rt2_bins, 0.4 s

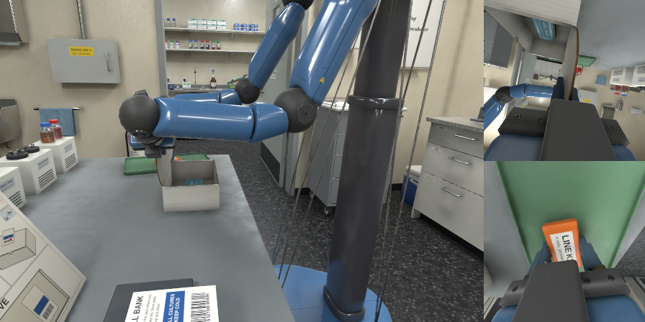R 556 -294 802, 0 0 -100, 36 -93 0, 55. L 533 95 954, -2 -86 -52, 100 -1 -3, 7. Base. Camera 434 840 1152, -15 -94 -30, -99 15 2

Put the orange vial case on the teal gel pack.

0 121 132 163 129 127 124 111 128 128 128 128 128 128 254 128 128 128
